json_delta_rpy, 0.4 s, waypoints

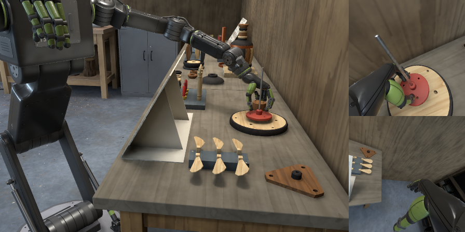R 448 -203 375, 0 0 -100, 100 0 0, 96, tips 15 -12 123, 21 106 124, 4 106 125, -13 107 122, -28 104 102. L 588 527 66, 20 -25 -95, -81 -58 -2, 42, tips 14 -18 124, 24 -75 125, 6 -75 125, -10 -40 65, -21 -39 59. Base. Camera 1095 -523 464, -62 69 -36, 74 67 1

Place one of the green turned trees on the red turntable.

{"right": {"position": {"x": -0.5, "y": 0.4, "z": 0.3}, "rotation": {"roll": 0.1, "pitch": 0.0, "yaw": 0.0}}, "left": {"position": {"x": -13.8, "y": 18.9, "z": 3.2}, "rotation": {"roll": -0.1, "pitch": 0.0, "yaw": 0.0}, "thumb": {"thumb_x": 0.1, "thumb_y": 0.2, "thumb_z": 0.0}, "index": {"index_x": -0.1, "index_y": -0.8, "index_z": 0.0}, "middle": {"middle_x": -0.1, "middle_y": 0.6, "middle_z": -0.2}, "ring": {"ring_x": 0.0, "ring_y": 0.0, "ring_z": 0.2}, "little": {"little_x": 0.0, "little_y": -0.2, "little_z": 0.0}}, "base": {"forward": 0.2, "left": 0.1, "turn_left": 0.0}}
